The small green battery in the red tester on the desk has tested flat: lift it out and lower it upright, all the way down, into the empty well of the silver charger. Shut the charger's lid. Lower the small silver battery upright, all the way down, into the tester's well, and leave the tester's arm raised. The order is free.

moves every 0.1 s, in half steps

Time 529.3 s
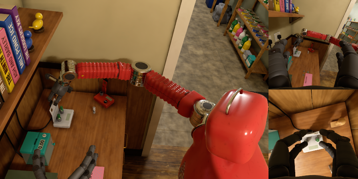C544 R419723453458591508519500598031t518477647i518523647m482523647r482477647e526674460 L469641329498507600598481503126t518574647i518426647m482426647r482574647e514700241

R434488483502470520500
R442504486502476517500
R458518491503482514500
R483532494501490510500
R510536499501496504500
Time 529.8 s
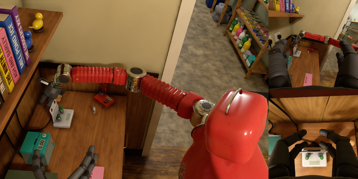C544 R408728450448585501502500600031t518477647i518523647m482523647r482477647e521678454 L469641329498507600598481503126t518574647i518426647m482426647r482574647e514700241

R532522502
R547506500
R551502498
R548508498
R541518499
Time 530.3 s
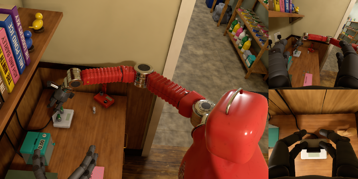C544 R420732450447585501502500600031t518477647i518523647m482523647r482477647e531680464 L469641329498507600598481503126t518574647i518426647m482426647r482574647e514700241

R533522499
R523522500
R514518500
R508510500
hold
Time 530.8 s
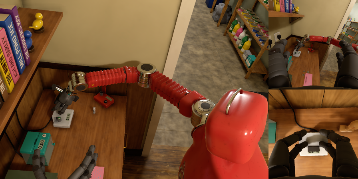C544 R424736450447585501502500600031t518477647i518523647m482523647r482477647e535682468 L469641329498507600598481503126t518574647i518426647m482426647r482574647e514700241

hold
hold
R501482499t500501499i500497499m500498499r500502499
R506466500t500505499i500492498m500492498r500508498
R517464503500506500500t500509498i500486496m500486496r500514496
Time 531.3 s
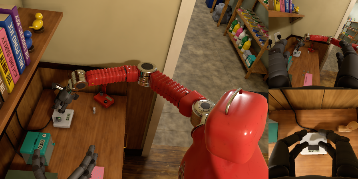C544 R424732450447585501502500600024t518479646i518519646m482519645r482481645e535681468 L469641329498507600598481503126t518574647i518426647m482426647r482574647e514700241

R537478506499514499500t500511497i500484495m500484495r500516495
R559496513499524496500t500499501i500503501m500503501r500497501
R577510514497530494500t500494502i500510503m500510503r500490503
R587518516497534494500
R589520517497534494500m500506502r500494502
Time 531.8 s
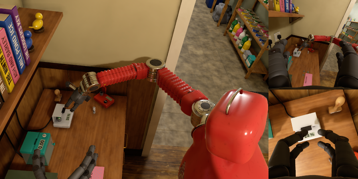C544 R443734454452587513528501596025t518479646i518520646m482520646r482480646e546680476 L469641329498507600598481503126t518574647i518426647m482426647r482574647e514700241

R587520516497534491500e548492526
R587520516497534491500t500499500
R585518516497534494500
R579518516497532494500
R572516514497528494500
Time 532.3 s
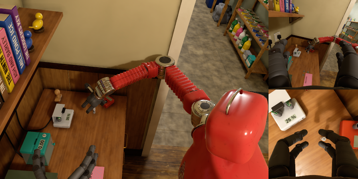C544 R464739458461589523553501585027t518478646i518521646m482521647r482479647e559679482 L469641329498507600598481503126t518574647i518426647m482426647r482574647e514700241

R561512511497524494500
R545508509499518496500
R531504506500512497500
R517502503500506497500
hold
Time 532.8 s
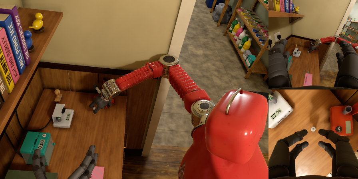C544 R475742460468591528566500575027t518478646i518521646m482522647r482479647e565678484 L469641329498507600598481503126t518574647i518426647m482426647r482574647e514700241

hold
hold
R496508504
R491524508
R490536510
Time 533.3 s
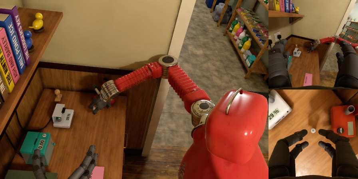C544 R473746462469591528566500576027t518478646i518521646m482522647r482479647e564679484 L469641329498507600598481503126t518574647i518426647m482426647r482574647e514700241

R494538506
R498532504
R501524501
hold
hold
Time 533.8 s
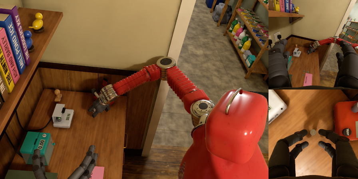C544 R473753462469591528565500576027t518478646i518521646m482522647r482479647e563681483 L469641329498507600598481503126t518574647i518426647m482426647r482574647e514700241

hold
Rt500503500i500497500m500496500r500504500
Rt500505500i500496500m500495500r500505500
Ri500496500m500495500r500505500
Rt500505500i500496500m500495500r500505500
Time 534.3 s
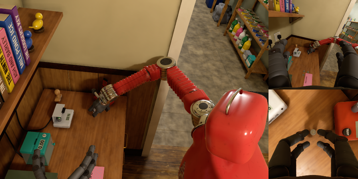C544 R473753462468591528565500576019t518483646i518518646m482517647r482483647e563681483 L469641329498507600598481503126t518574647i518426647m482426647r482574647e514700241

Rt500505500i500496500m500495500r500505500
Rt500505500i500496500m500495500r500505500
Rt500505500i500496500m500494500r500506500
Rt500499500i500501500m500494500r500506500
Rt500499500m500494500r500506500
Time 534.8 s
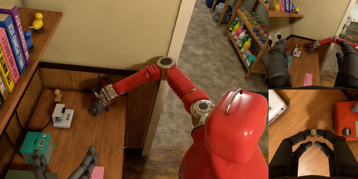C544 R473753462468591528565500576012t518487647i518515647m482510647r482490647e563681483 L469641329498507600598481503126t518574647i518426647m482426647r482574647e514700241

Rm500494500r500506500
Rt500505499i500494499m500496498r500504498
Rt500510497i500487496m500491495r500509495
Rt500513495i500482493m500485491r500515491
Ri500482492
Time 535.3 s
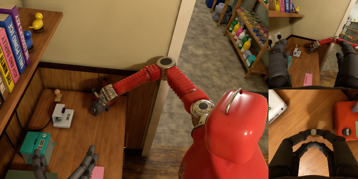C544 R473753462469591528566500576009t518489647i518514646m482506646r482495646e563681483 L469641329498507600598481503126t518574647i518426647m482426647r482574647e514700241

Rt500512495m500485493r500515493
hold
Ri500483493m500486493
hold
hold
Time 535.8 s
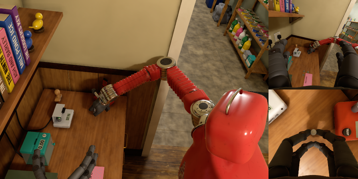C544 R473753462469591528566500576009t518489647i518514646m482506646r482495646e563681483 L469641329498507600598481503126t518574647i518426647m482426647r482574647e514700241

R500484500
R501468501
R501452504
R501444510500502500500
R500454511500514500500
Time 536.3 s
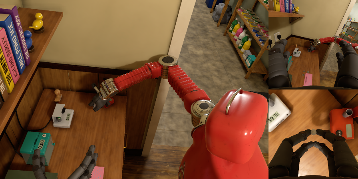C544 R473743464469591528567500574009t518489647i518514646m482506646r482495646e564679484 L469641329498507600598481503126t518574647i518426647m482426647r482574647e514700241

R498474513500526500500
R497486514500532500500e480494494
R497488520501536501500
R498488521501536501500
R498490521500536500500
